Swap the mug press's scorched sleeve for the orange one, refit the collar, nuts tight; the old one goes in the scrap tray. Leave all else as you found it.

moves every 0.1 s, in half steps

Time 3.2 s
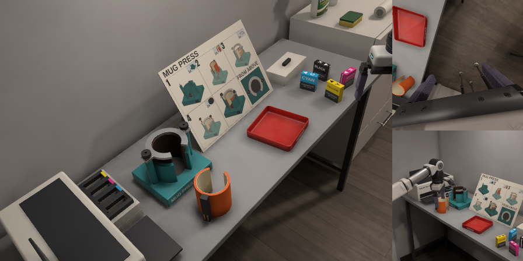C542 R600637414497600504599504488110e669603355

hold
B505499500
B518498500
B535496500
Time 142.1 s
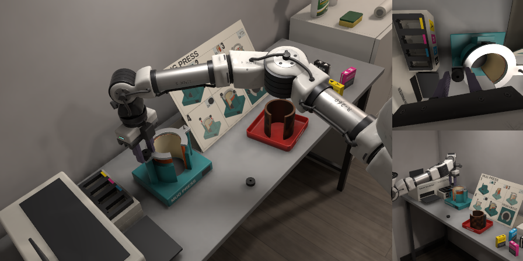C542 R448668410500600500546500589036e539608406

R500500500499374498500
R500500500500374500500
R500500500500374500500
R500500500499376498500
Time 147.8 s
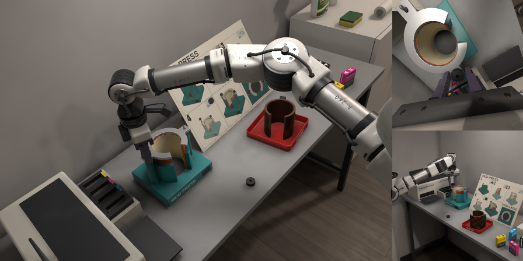C542 R448669409500600500538500408035e538602404

R500500500500452500500
R500500500500404500500
R500500500500378500500
R500500500499376498500
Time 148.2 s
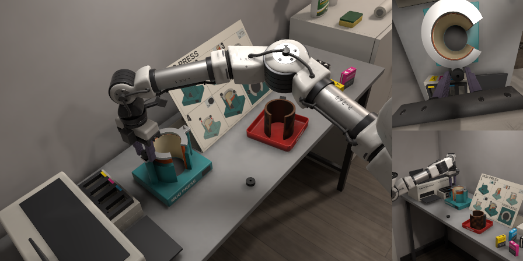C542 R448668410500600501586500448035e539603405

R500502500499374498500
R500502500499374498500
R500500500500376500500
R500500500499376498500
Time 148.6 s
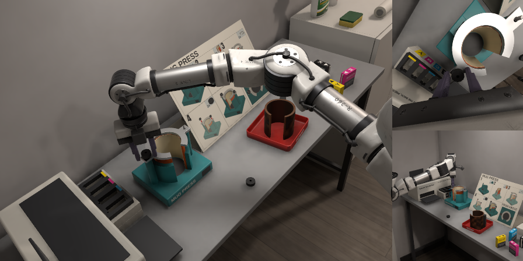C542 R448669410500600501595500532035e539606406

R500500500499376498500
R497500499499376498500
R500500500500376500500
R500500500497374499500
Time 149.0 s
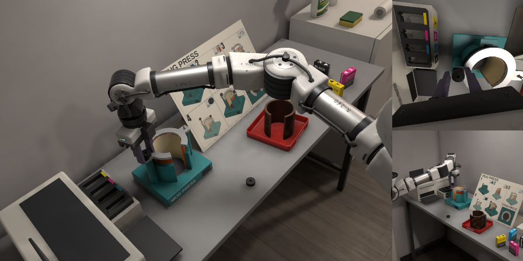C542 R448669410500600500537500593035e539609406

R500500500499374498500
R500500500500376500500
R499500498500376500500
R501500502499376498500
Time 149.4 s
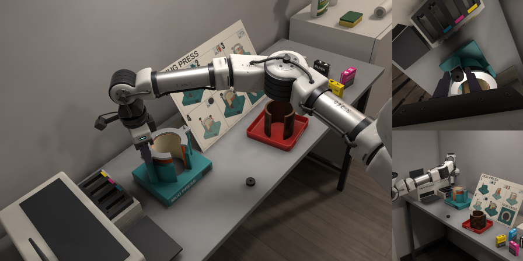C542 R448669410500600501452499588035e539611407

R500500500499374498500
R500500500499374498500
R500500500499376498500
R500500500499376498500
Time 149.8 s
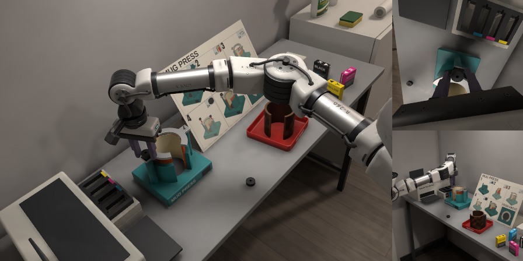C542 R448668410500600500402500520035e539613407

R500500500497376499500
R500500500499374498500
R500502500500376500500
R500500500500376500500
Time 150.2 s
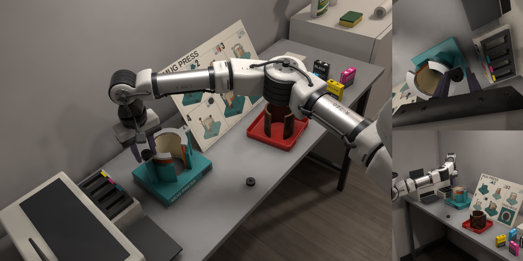C542 R448669410500600500421500438035e539614407

R500500500499376498500
R500500500499382498464
R499500498499422498500
R500500500500468500500
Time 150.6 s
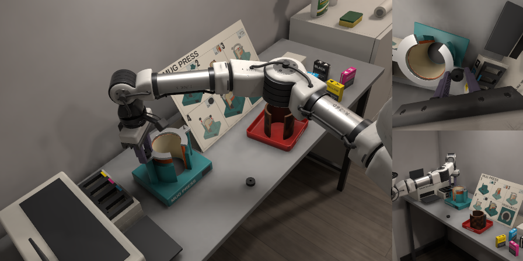C542 R448669410500600500476500403027e539615408

hold
hold
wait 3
R499500498500548500500
R499500498500596500500
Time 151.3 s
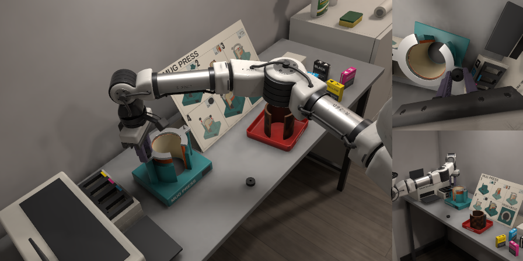C542 R448669410500600500467500405026e539615408

R499500498501622502500
R499500498501622502500
R499500498501622502500
R499500498501624502500
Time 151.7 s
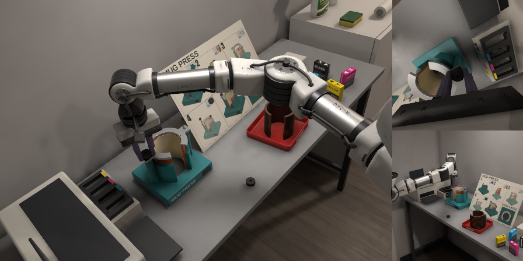C542 R448669410500600500408500461026e539614408

R499500498503624501500
R499500498501624502500
R499500498501624502500
R498500497501624502500
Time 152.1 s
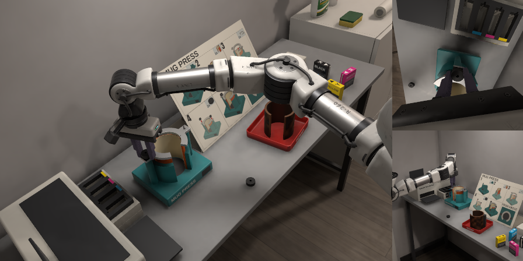C542 R448669410500600500410500545026e539612407

R498500497501624502500
R496500498501624502500
R497500499501622502500
R497500499503622501500
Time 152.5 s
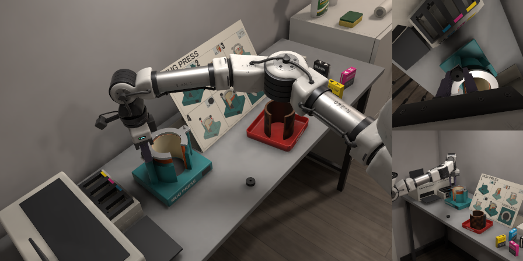C542 R449669410501600499475501597026e539611407

R497500499503624501500
R497500499504624502500
R497500499504624502500
R497500499504622502500
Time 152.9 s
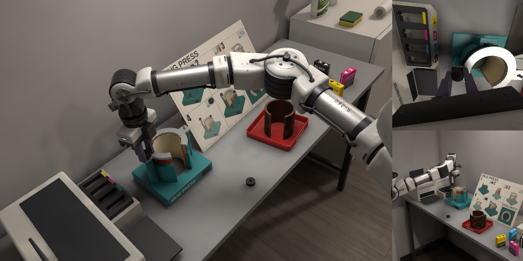C542 R449669410500600499556501583026e539609407

R498500501503622501500
R498500501503624501500
R498500501503624501500
R498500501503624501500
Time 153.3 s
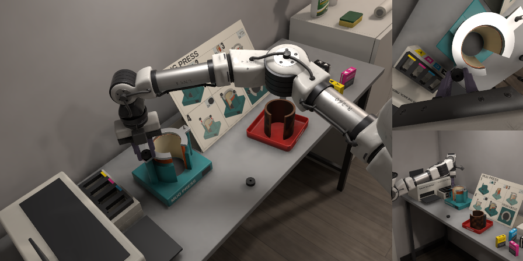C542 R448669409500600500599500512026e539606406

R498500501500624500500
R498500501500626500500
R498500501500626500500
R499500503502618499500
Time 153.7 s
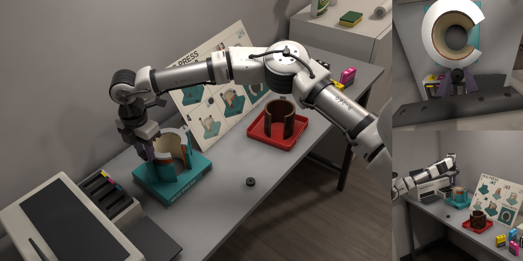C542 R448669409500600500575500434028e539604405

R498500501502578499500
R498500501500534500500
hold
hold
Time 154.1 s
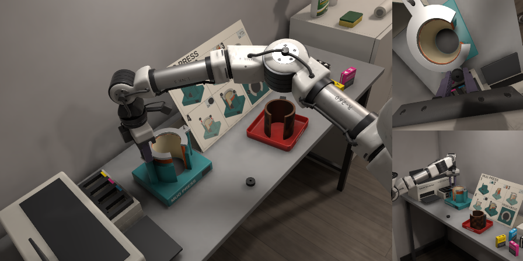C542 R448669410500600500548500413026e538603404

R498500501501502502514
hold
hold
hold
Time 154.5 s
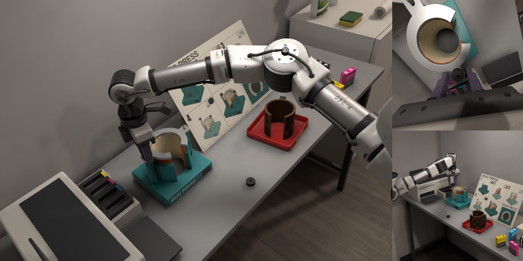C542 R448669410500600500548500412040e538603404

R500496500500500500500
R500476500
R504456500500496500504
R528446499500476500500
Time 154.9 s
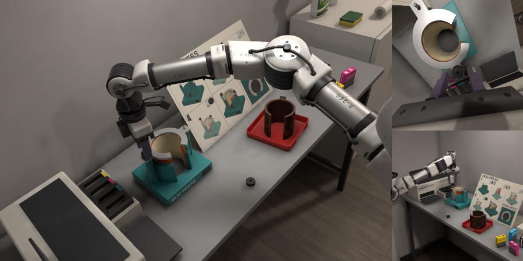C542 R449663410500600500550500413044e539600404

R559452500500452500500
R591472501499424498500
R613494498499406498500e610502553
R625504498499394498500e623516554
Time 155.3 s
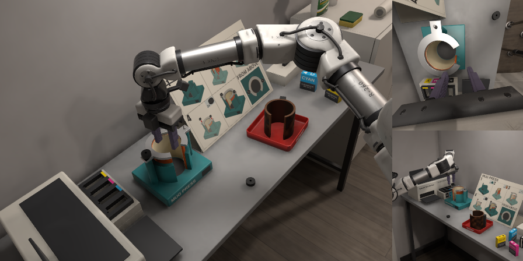C542 R467658409500600501588501452044e555596411

R628506499497392499500
R628506499498392497500
R628506499498392497500
R626508500499390498500
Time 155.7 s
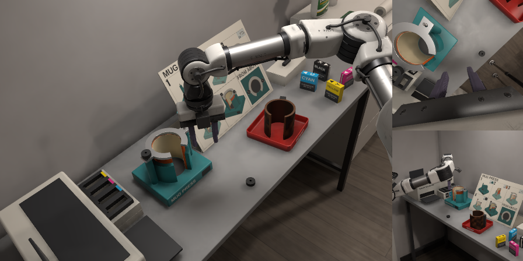C542 R493659410500600501597500525044e580598418

R626512500497390499500
R618532498497390499500
R603554498498392497500e599558503
R573586498499404498500
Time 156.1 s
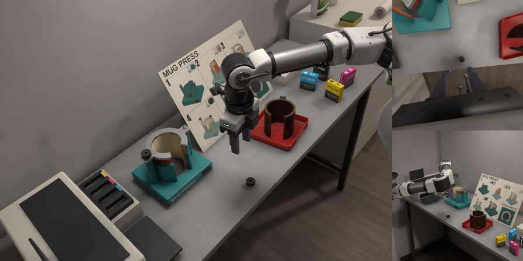C542 R515667410500600501554500584044e604606419

R543608501499418498500
R521618499499432498500
R506614498499444498500
R502590499500460500500
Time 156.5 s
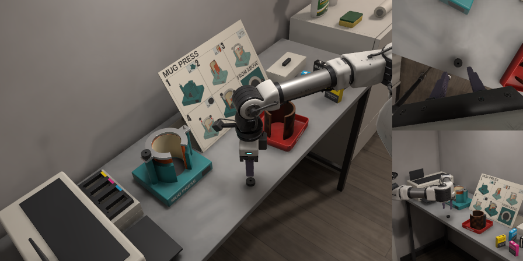C542 R519690409500600500511500599044e609619420

R500562500500474500500
R500532500500486500500
hold
hold
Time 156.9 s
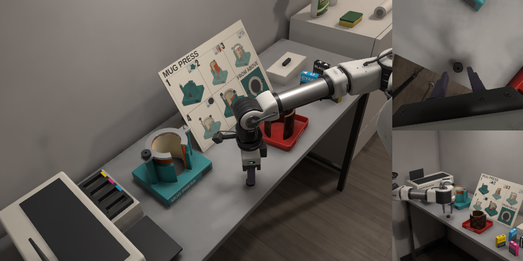C542 R519696410500600500502500600044e608624421

hold
hold
R500500500
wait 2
R500512500
R500526500
R501536502
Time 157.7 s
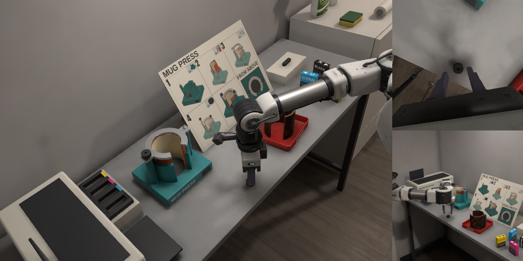C542 R519698410500600500503500600044e608625421

R501536502
R501534502
R500528500
R500518500
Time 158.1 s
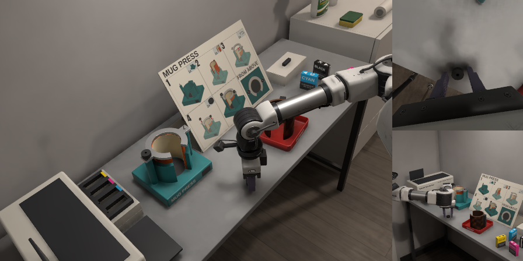C542 R519705410500600500503500600044e607628421

hold
hold
R500500500501500502460
R500500500501500502460
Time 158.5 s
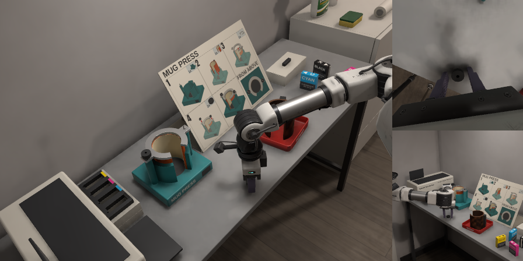C542 R519706410500600500503500600044e607629421

R500500500500500500460
R500500500499500498460
R500500500500500500472
hold
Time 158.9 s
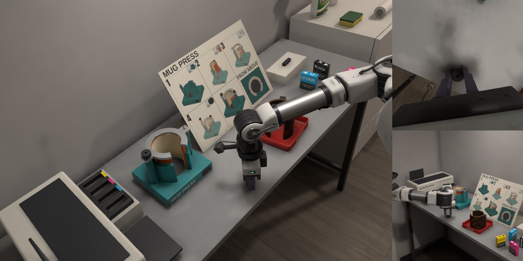C542 R519706410500600500503500600026e607629421

hold
hold
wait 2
R500476500500482500500
R500450500500458500500
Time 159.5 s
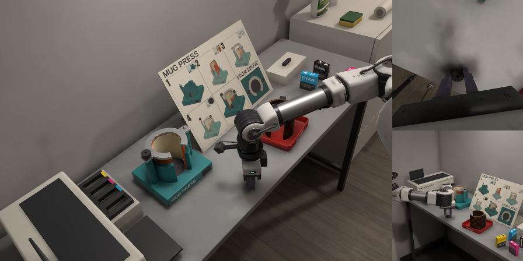C542 R519704410500600500499500600026e608628421

R500416500500430500500e508458497
R500392500499410498500
R498378501499398498500
R497376502499392498500
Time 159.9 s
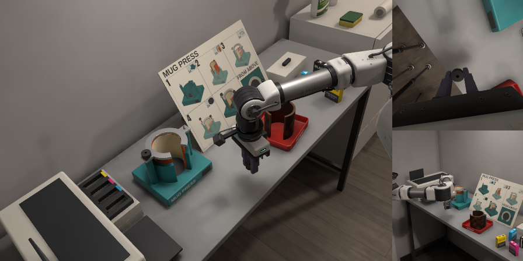C542 R519684410500600501444499583026e609617420

R487384509497390499500
R472398516497390499500
R444426531499390498500
R419452545499390498500
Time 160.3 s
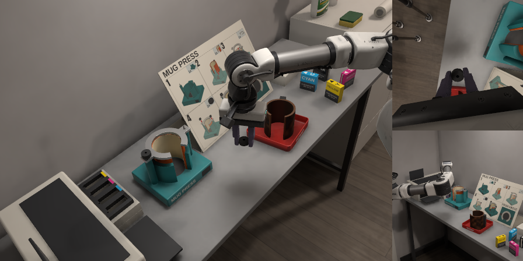C542 R514664413500600500402500521026e604610420

R402476558500396500500
R394492564500404500500
R389500564501408502500
R389502564501408502500
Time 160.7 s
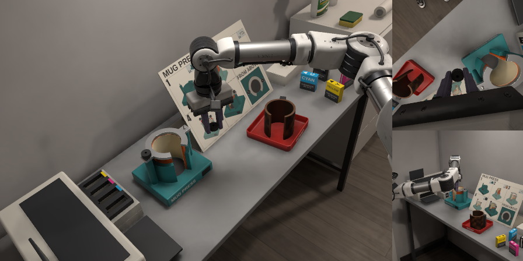C542 R493660425501600499411500454026e583612422

R397504562503414501500
R409506554503424501500
R436516537503448501500
R466526522501470502500
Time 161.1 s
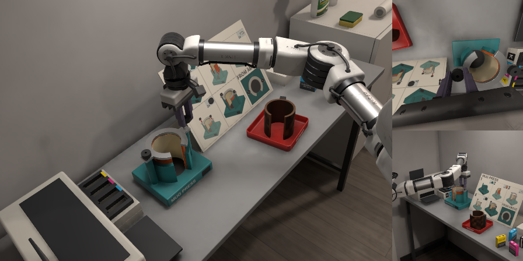C542 R475661435501600499446500416026e563614419

R488524510
hold
hold
hold
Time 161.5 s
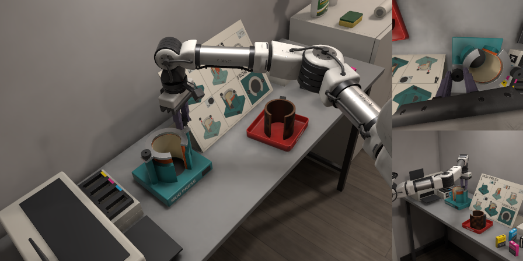C542 R473664436500600500450500413026e562616418

hold
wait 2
R501502502
R501506502
R501508502
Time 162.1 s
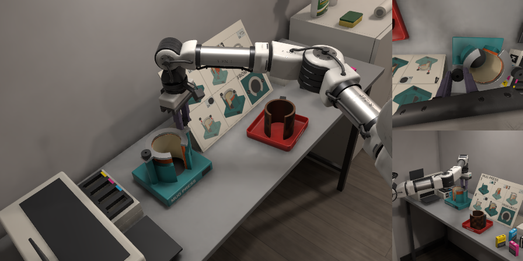C542 R473665436500600500450500413026e562616418

R500508500
R500512500
R500516500
hold
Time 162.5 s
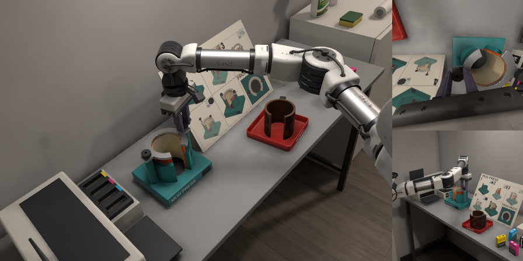C542 R473668436500600500450500413026e562617419

hold
hold
R500502500502546499500
R500502500503594501500
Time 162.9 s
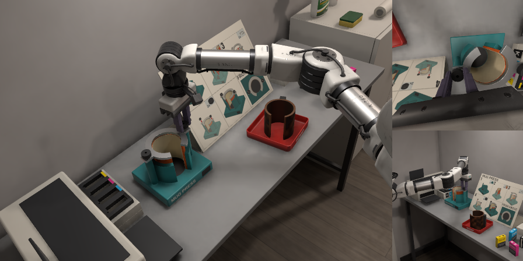C542 R473668436500600500434500425026e562617419

R500502500503620501500
R500502500502622499500
R500502500500622500500
R500502500500622500500
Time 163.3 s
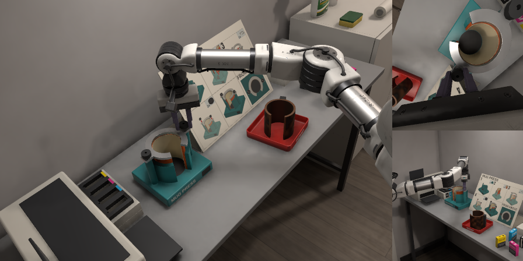C542 R474668436500600500400500500026e562616419

R500502500502622499500
R500502500503622501500e498502501
R500502500503622501500
R500502500501624502500
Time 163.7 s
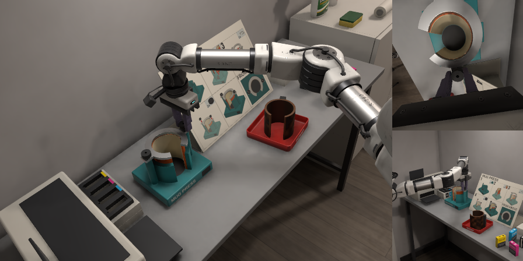C542 R474668436500600500434500575026e562616419

R499502498501624502500
R500502500503622501500
R500502500503622501500
R500502500503622501500
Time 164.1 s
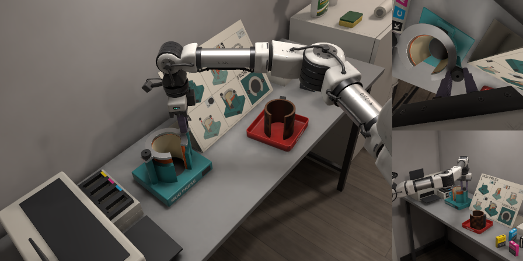C542 R474668436500600499514501599026e562615418

R500502500503622501500
R498502501503622501500
R498502501503624501500
R498502501502624499500
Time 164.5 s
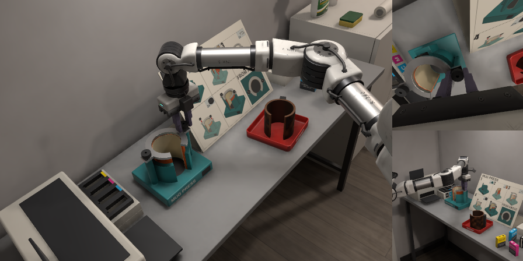C542 R474668436499600500584501555026e563613418

R500502500502622499500
R500502500502622499500
R501502502502622499500
R501502502502622499500
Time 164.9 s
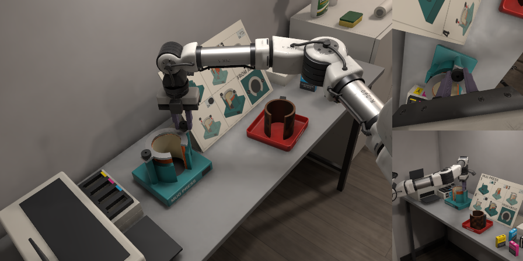C542 R473668436499600500596501473026e563611418

R501502502502622499500
R501502502502624499500
R501502502502624499500e496492498
R501502502502616499510
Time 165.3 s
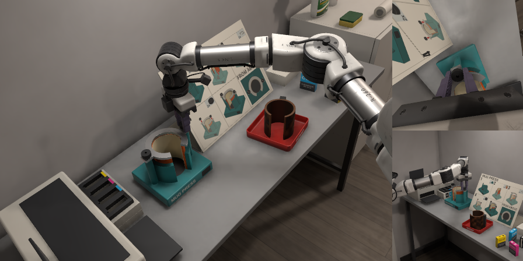C542 R473668436500600500543500410026e563609417

R501502502502574499500
R501500502502530499500
hold
R500500500500500500500
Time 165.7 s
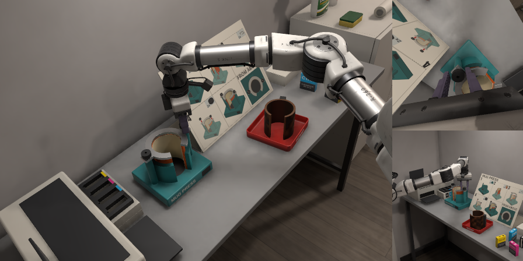C542 R474668436500600500521500402036e562608417

R499500498500500500500
hold
R500500500
hold
hold
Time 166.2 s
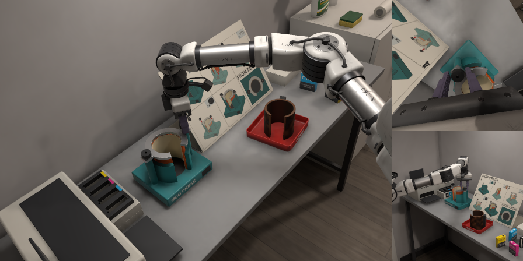C542 R473668436500600500521500402036e562608417

R500500500500452500500
R500500500500402500500
R500500500499376498500
R500500500499376498500
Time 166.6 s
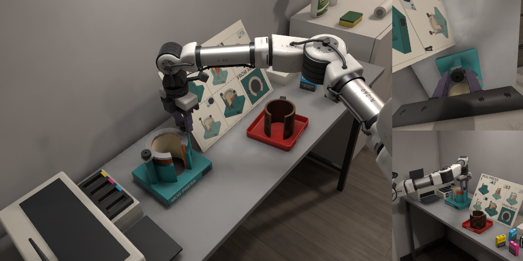C542 R474668436500600500576500434036e563609418

R498500501499376498500
R500500500500374500500
R500500500498374501500
R500500500497374499500
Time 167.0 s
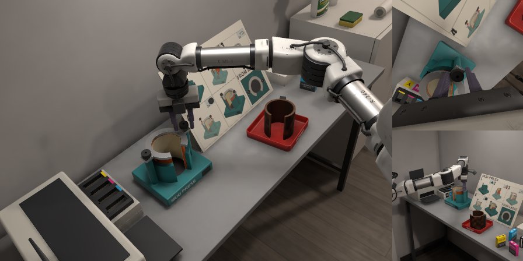C542 R474668436500600500599500516036e563611418

R498500501499376498500
R499500498500376500500
R500500500500376500500
R501500502500374500500
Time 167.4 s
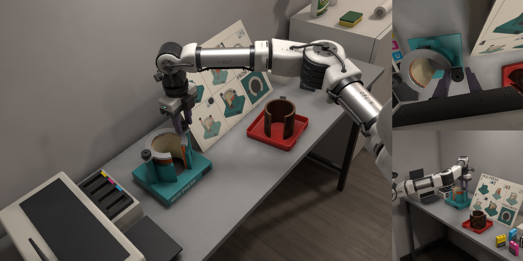C542 R473668436500600500552500586036e562613418

R500500500500374500500
R500500500499374498500
R500500500499376498500
R498500501499376498500
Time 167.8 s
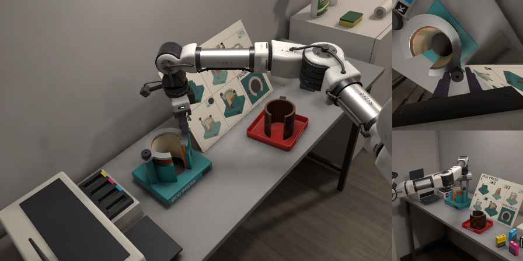C542 R473668436500600500468500595036e562614418

R500502500497374499500
R500500500497374499500
R500500500500374500500
R500500500500376500500
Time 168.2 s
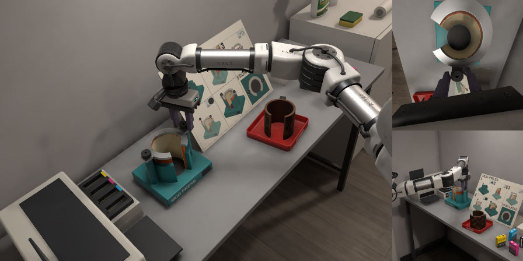C542 R473668436500600501407500536036e562615418

R500500500499376498500
R500500500499376498500
R500500500499374498500
R500500500498382501464
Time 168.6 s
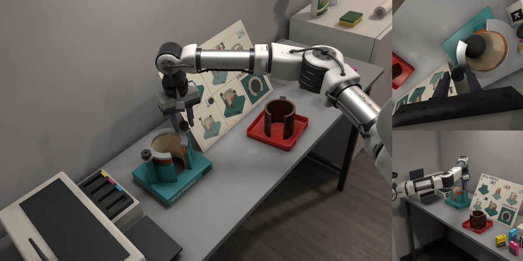C542 R473668436500600500412500452036e562616419

R498500501498422501500
R500500500500468500500
hold
hold
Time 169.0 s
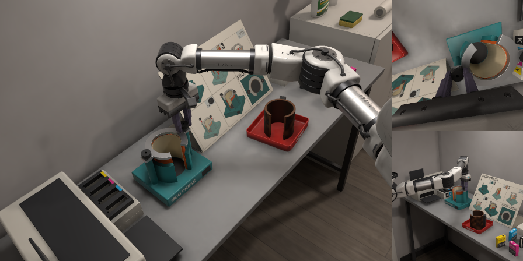C542 R473668436500600500426500432026e562617419

hold
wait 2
R500500500500548500500
R500500500500598500500e496506500
R500500500500624500500
